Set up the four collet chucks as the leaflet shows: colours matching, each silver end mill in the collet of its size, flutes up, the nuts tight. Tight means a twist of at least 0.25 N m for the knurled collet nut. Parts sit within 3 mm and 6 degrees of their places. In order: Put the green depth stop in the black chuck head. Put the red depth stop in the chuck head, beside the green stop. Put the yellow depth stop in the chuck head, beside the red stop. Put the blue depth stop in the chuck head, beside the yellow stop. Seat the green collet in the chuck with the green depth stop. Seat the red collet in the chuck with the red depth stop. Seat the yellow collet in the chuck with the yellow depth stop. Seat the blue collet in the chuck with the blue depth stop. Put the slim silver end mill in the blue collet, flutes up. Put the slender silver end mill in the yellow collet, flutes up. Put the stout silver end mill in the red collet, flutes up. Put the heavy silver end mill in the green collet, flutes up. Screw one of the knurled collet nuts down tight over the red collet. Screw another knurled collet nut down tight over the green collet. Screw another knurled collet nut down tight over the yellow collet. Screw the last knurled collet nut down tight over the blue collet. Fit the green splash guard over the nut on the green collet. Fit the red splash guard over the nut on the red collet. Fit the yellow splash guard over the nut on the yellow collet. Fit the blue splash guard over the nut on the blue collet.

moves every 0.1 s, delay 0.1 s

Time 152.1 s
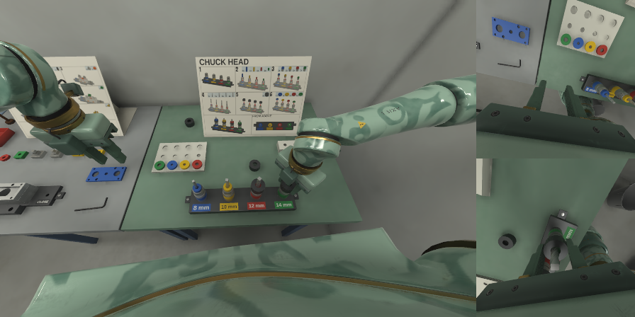C557 R540611298501600499550499413040e608535304 L424583305501600500600499505037e369539258

R499500500500554500500
R499500500501554500500e503511498
R499499500501554501500
R499499500501554501500
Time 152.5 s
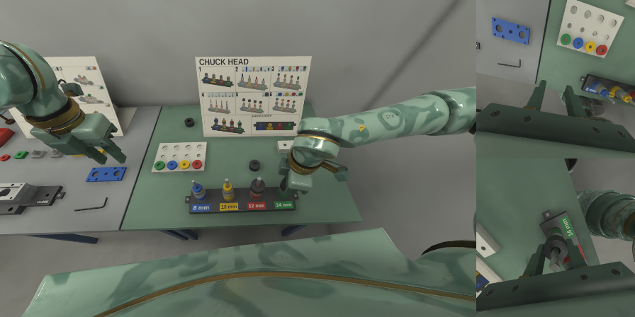C557 R540611298501600499471499404040e609541303 L424582305501600500600499505037e369539258

R499499500501554500500
R499499500501555500500
R499499500501554500500
R500499500501554500500
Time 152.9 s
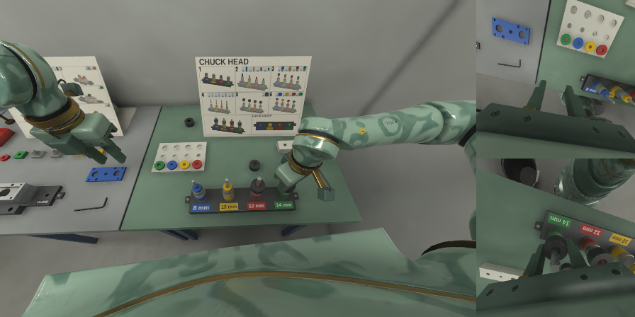C557 R539611298501600499410500456040e610547301 L424582305501600500600499505037e369539258

R500499500501554500500
R500499500500555500500
R500499500500554500500
R500499500500555500500
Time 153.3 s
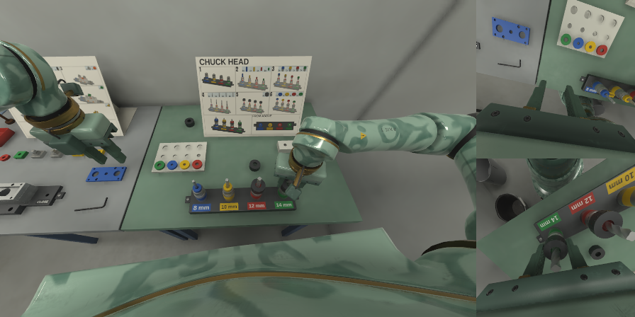C557 R540611298501600499406501534040e611554298 L424582305501600500600499505037e369539258

R500499500500554500500e499511496
R500499500500554500500
R500499500500554500500
R500499500500554500500
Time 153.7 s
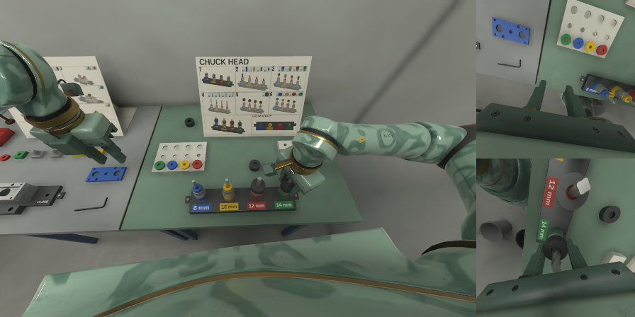C557 R540611299501600499461501592040e611559296 L424582305501600500600499505037e369539258

R500499500500554500500
R500499499500554500500
R500499499500551500500
R500499499500532500500
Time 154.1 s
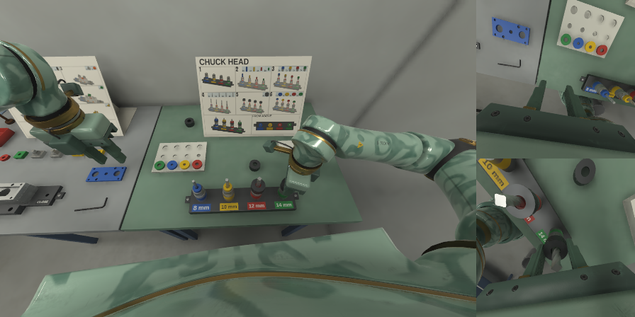C557 R539611299501600500539500592040e610566293 L424582305501600500600499505037e369539258

hold
R500499499500502500500
hold
hold
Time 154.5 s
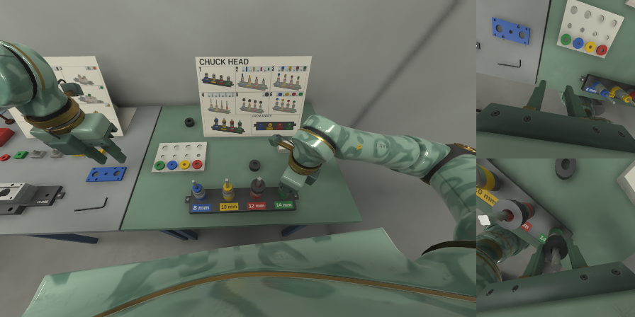C557 R539611299501600500556500583040e609569292 L424583305501600500600499505037e369539258

R500499499500499500511
hold
hold
hold
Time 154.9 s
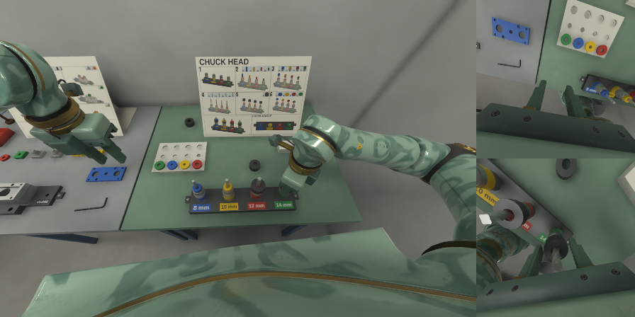C557 R539611299501600500556500583051e609569292 L424583305501600500600499505037e369539258

R501500500500497500500
R500499500500478500500
R500499500500459500500
R500500500500450500500
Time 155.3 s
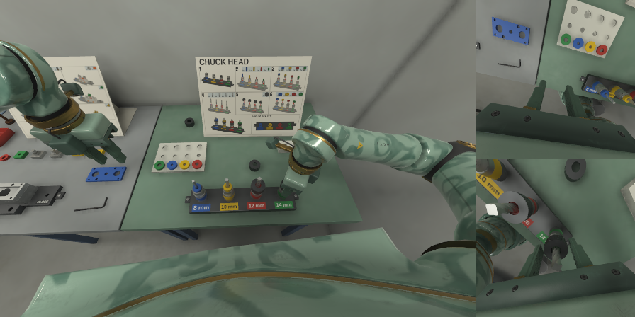C557 R539611299501600500536500593051e610568293 L424583305501600500600499505037e369539258

R500500500500447500500
R500499500500447500500
R500499500500448500500
R500499499500447500500
